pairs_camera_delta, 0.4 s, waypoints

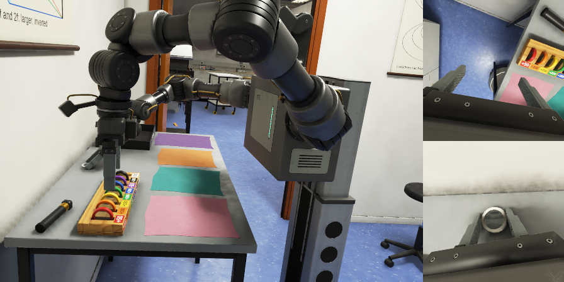R -472 87 1310, -73 68 -5, -30 -26 92, 51. L -203 65 697, -9 97 25, -18 -26 95, 110. Base. Camera 464, 9 -97 -25

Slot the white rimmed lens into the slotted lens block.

R: position x=+2 y=-13 z=-3 rotation rx=-0.2 ry=+0.0 rz=-0.1 grip=-5 | L: position x=+0 y=+0 z=+0 | base forward=+0 left=+0 turn_left=+0.0
